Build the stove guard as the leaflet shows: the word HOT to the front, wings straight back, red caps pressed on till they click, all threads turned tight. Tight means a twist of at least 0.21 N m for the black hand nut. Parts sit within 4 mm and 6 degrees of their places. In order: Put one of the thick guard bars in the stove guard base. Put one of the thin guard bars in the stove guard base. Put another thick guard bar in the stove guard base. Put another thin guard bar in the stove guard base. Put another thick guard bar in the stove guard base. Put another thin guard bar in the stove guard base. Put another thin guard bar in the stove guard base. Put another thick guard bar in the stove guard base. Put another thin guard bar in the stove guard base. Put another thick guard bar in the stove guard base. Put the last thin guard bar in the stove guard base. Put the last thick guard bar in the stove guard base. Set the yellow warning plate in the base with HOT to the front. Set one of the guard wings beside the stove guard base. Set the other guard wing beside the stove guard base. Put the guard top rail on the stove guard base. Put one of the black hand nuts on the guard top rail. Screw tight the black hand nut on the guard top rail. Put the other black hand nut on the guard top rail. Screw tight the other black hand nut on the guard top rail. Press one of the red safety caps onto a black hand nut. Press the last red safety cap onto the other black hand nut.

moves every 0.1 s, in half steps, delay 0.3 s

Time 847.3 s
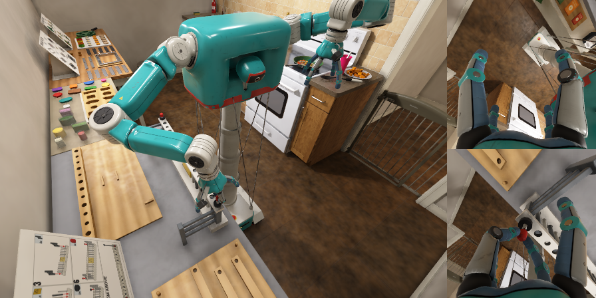C544 R504644340521598503448509585011t500488622i575500622m500512622r425500621e426592367 L594579426499600500417499445126t500573623i573500623m500427623r427500623e649536473

R498510501
R498508501
R501506502
hold
hold
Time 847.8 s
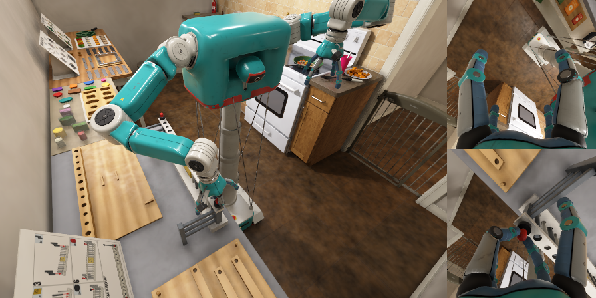C544 R504646340521598503448509585011t500488622i575500622m500512622r425500621e426593367 L594579426499600500417499445126t500573623i573500623m500427623r427500623e649536473

hold
R499502503t500512493i501500500m500482490r498500500
R499506503t500516491m500478486r499500500
R499510503m500477486
R499510503
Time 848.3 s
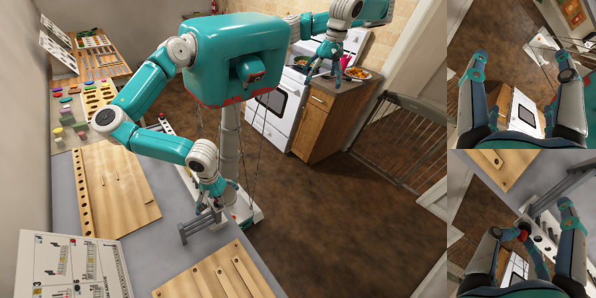C544 R504647340521598502448509585010t500488622i575500622m500512622r425500621e426594367 L594579426499600500417499445126t500573623i573500623m500427623r427500623e649536473

R499510503t500515491i499500500m500478486
hold
R498510501
hold
R500510500
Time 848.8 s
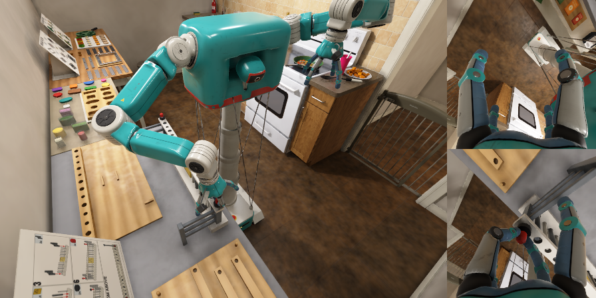C544 R504648340521598502448509585009t500489622i576500622m500511621r424500621e426594368 L594579426499600500417499445126t500573623i573500623m500427623r427500623e649536473

R500512500t500516490m500480488r501500500
hold
hold
R500512500
hold
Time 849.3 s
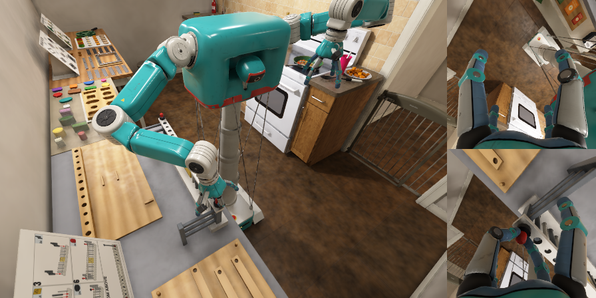C544 R504649340521598502447509585008t500489622i575500622m500510621r425500622e426594368 L594579427499600500417499445126t500573623i573500623m500427623r427500623e649536473

hold
R500514500
hold
hold
R500512500501500502500m500481490
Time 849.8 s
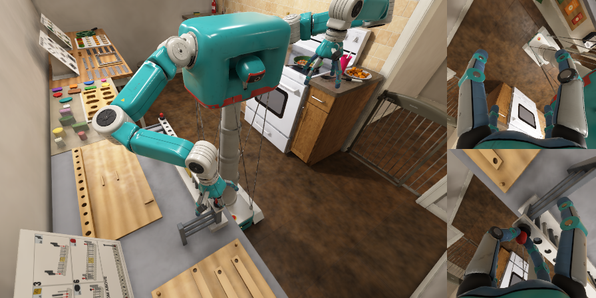C544 R504649340521598502448509585008t500489622i575500622m500510621r425500622e426594368 L594579427499600500417499445126t500573623i573500623m500427623r427500623e649536473

hold
hold
R499502498500500500500t500509495m500490495
R500508500t500499500m500499500
R501514502t500498500m500501500
